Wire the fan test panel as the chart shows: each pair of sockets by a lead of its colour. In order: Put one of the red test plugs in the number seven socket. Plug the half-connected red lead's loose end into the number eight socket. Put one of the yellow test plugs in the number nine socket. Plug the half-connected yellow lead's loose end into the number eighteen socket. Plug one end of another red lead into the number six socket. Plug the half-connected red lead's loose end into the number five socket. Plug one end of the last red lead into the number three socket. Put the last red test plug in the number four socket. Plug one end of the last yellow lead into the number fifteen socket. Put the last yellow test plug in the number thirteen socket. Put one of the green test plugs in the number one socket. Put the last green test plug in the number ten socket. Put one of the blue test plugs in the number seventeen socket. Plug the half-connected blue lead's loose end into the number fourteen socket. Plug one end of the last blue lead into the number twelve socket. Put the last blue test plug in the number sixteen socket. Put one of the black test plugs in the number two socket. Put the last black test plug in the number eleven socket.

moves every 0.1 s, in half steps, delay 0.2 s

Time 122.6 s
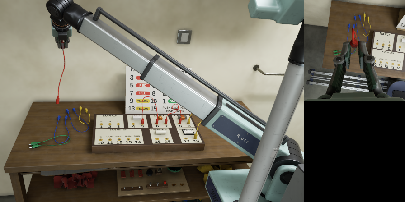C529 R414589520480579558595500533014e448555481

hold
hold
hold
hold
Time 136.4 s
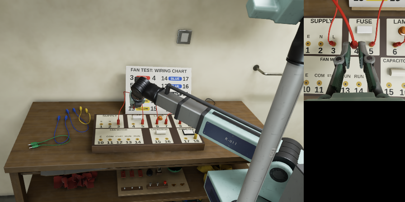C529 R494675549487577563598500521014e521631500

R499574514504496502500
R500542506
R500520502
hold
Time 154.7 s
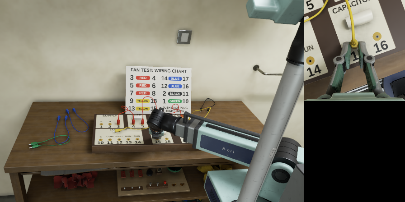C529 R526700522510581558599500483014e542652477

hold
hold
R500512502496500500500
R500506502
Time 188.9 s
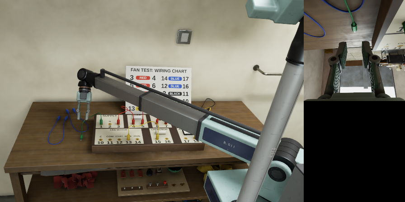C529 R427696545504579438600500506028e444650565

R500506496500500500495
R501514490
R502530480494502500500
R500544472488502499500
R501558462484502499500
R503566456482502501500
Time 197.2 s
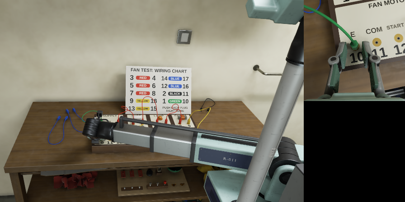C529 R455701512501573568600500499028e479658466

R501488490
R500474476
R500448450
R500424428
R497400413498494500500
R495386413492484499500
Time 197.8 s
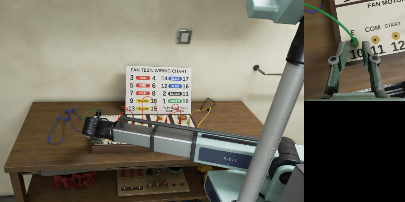C529 R455698508501573568600500499028e479655464

R489384439482466499500
R482390471472448496500
R473408506466434493500
R468426530465426489500
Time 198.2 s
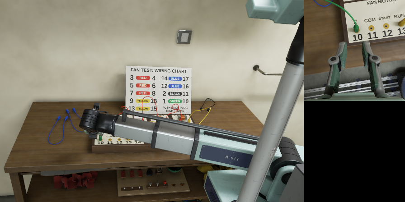C529 R454680495496576565600500507028e481638454

R462450545465424485500
R458468551465422481500
R456488553466422477500
R454502555468422473500
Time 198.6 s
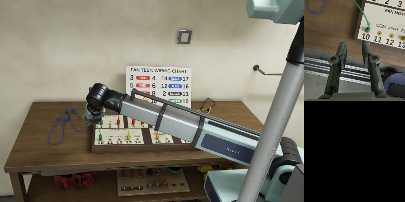C529 R450667497479587544590499544028e485621466

R454512555472422470500
R452518552476420468500
R452522550481420464500
R452524548485420463500
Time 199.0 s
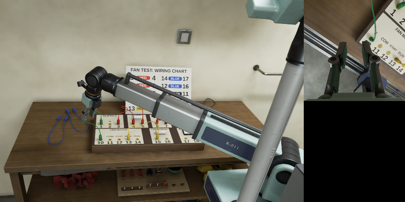C529 R443666505478595520567499575028e477616487

R452526546489422461500
R450526546493422459500
R450528544497422458500
R449528542501422458500
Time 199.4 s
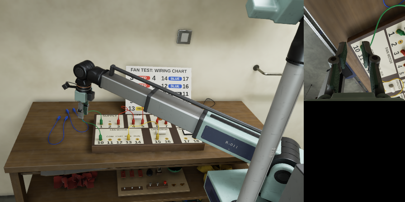C529 R435669513493600503527499596028e459617503

R451530540507422458500
R451530540511422461500
R451530538515422461500
R451532536519420463500
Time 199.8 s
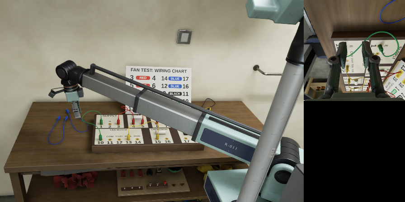C529 R426675521518598505477500597028e439621509

R453534536525420466500
R455534537528420470500
R457532535532422472500
R457534535534422477500
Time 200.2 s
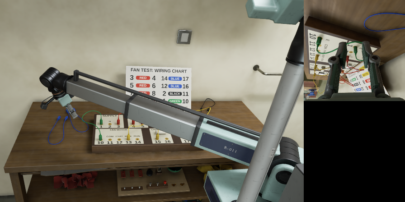C529 R419679527531592522442500581028e423630505

R457534535536422481500
R457538539537420485500
R452542546539422489500
R448548554539426493500
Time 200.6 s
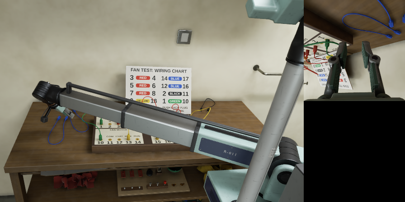C529 R411685533526580555410500543028e420641495

R445556566534436497500
R446562574526450500500
R458554569516468501500
R476542554508484503500
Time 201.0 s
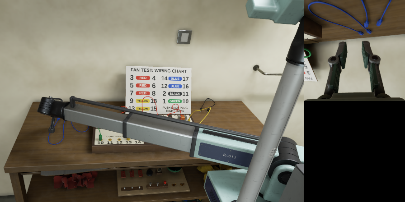C529 R403693542503565576400501503028e425655491

R489524533
hold
hold
hold
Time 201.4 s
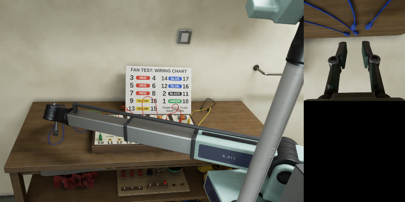C529 R397700551492559580401501489028e426665498

hold
R501506508500500500495
R499514518500502500500
R497528540500510500500
R493542558500518500500
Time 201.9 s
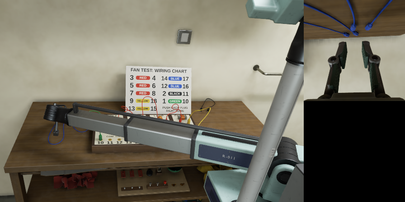C529 R397701552491559580401500489028e426665499

R493554570500520500500
R494556572500516500500
R497548558
R499536538
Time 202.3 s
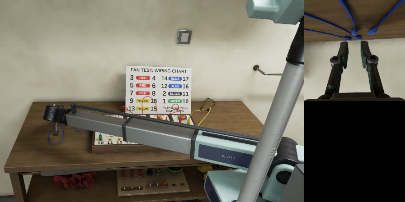C529 R397706559496559581400500495023e421671506

R500520520
hold
hold
R500500502500500500477
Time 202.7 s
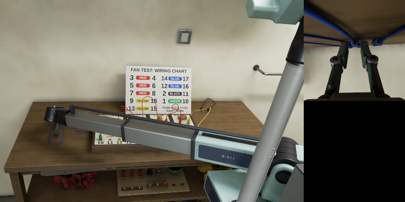C529 R396714568500559581400500500023e419677513

hold
R500500500
hold
hold
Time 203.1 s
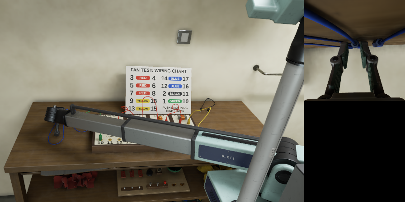C529 R396714569500559581400500500017e419677513

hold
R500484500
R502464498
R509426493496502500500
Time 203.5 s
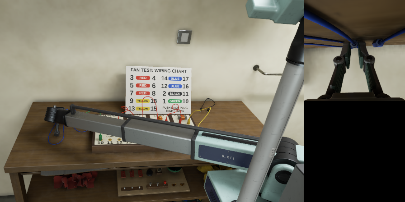C529 R396714568500559581400500500014e419677513

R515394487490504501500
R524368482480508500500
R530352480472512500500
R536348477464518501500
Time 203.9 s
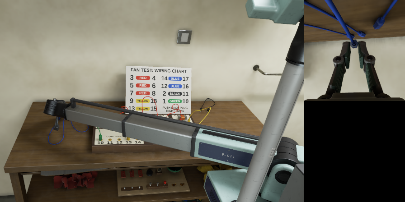C529 R397702567501561579400500501015e420668513

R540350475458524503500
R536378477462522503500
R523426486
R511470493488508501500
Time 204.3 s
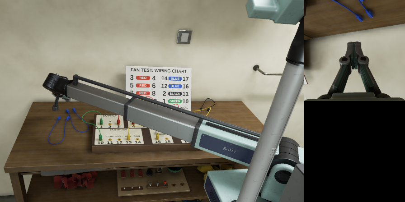C529 R403677563508576565401500512000e422639516

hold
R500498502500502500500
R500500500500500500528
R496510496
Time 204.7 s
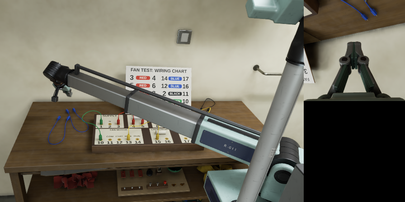C529 R405671562510581558401501516000e423627519

R493522491
R487544483508498499500
R480568474518494497500
R475588466530492496500
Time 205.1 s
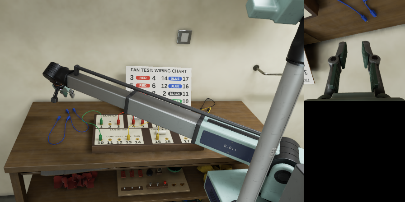C529 R405673561510581558401501516028e422628519

R471600460541490495500
R471600460540488497500
R471598462536490497500
R476580468526492498500
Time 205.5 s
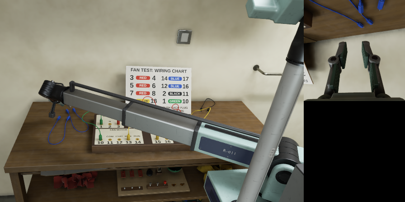C529 R402685557509572569401500513028e420644509

R482560476
R489536487
hold
hold
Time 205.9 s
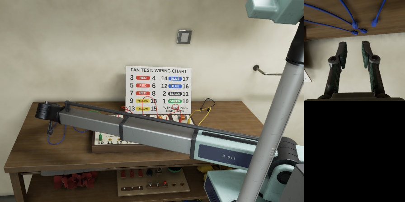C529 R397700551507559581400500508028e417663498

hold
hold
R501506508500500500492
R502512520500498500500
R507526545500494500500
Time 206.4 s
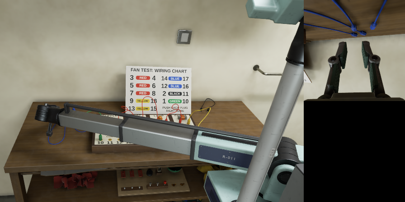C529 R397701551506559581400500508028e417665497

R509540565500490500500
R510552579500488500500
R508556579500488500500
R505546565
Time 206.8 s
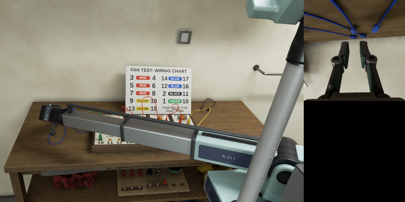C529 R398706558504558581400500505020e418669502

R503536544
R500520522
hold
R500502504
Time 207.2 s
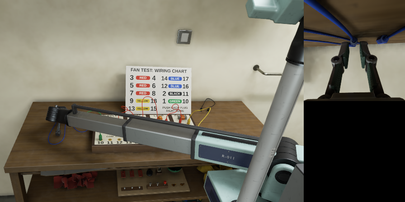C529 R398713568500558581400500500020e421676512

R500500500500500500480
hold
R500500500
hold
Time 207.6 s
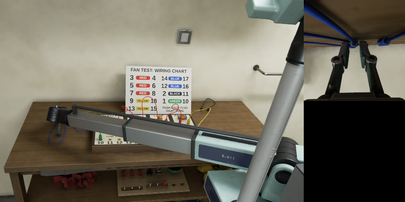C529 R398714569500558581400500500016e421677514

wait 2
R500484498
R502464496498500500500
R509428493494502500500
R515394489490504501500
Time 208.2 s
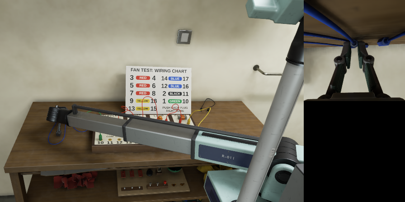C529 R398714569500558581400500500012e421677514

R523368484482508501500
R530352478472512502500
R536348475464518501500
R540350473458522503500
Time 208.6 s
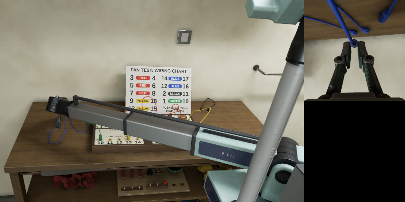C529 R400702568501561579400500501012e423661514

R544354471454528502500
R546358474452534504500
R548362474449540506500
R548366476449544510500
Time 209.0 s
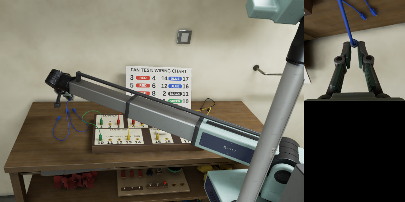C529 R407674563508578562401500513012e425631518

R548368478449546512500
R548370482451550514500
R545374486452554518500
R541376489454556520500
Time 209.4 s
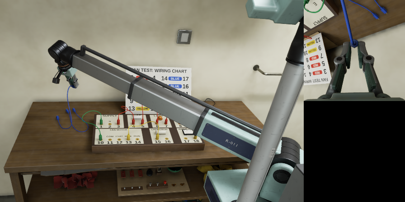C529 R415652559515593535407502535012e428604528

R537378493458558523500
R534376499460560523500
R530376502464562525500
R528376506468562526500
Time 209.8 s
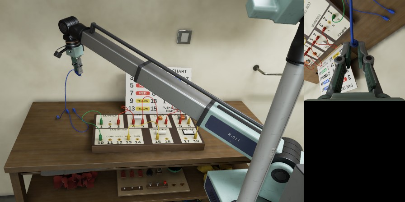C529 R422631557510599506421505561012e436581541

R529376508472562526500
R538376507476562526500
R554382502480560526500
R573390496484560525500
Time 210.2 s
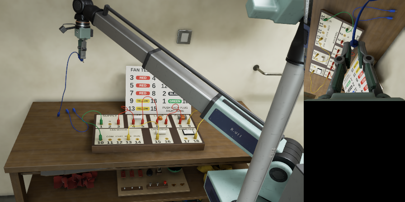C529 R426611557494599486446509584012e449563552

R595406487486560523500
R616422481488560521500
R636442477491560517500
R651456474493558515500
